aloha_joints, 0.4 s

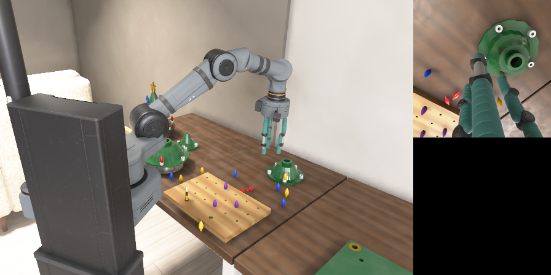R joints 3 42 49 59 -25 86 -127, 547 -338 117, -2 1 -100, 84 -54 -2, 51. Torso joints 733. Base. Camera -592 -503 664, 85 32 -41, 36 -93 1
[0.056, 0.728, 0.853, 1.038, -0.442, 1.510, -2.220, 0.40, 0.733, 0.000, 0.000, 0.000]

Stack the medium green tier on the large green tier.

[0.288, 0.496, 1.037, 0.738, -0.484, 1.632, -2.106, 0.40, 0.733, 0.000, 0.000, 0.000]
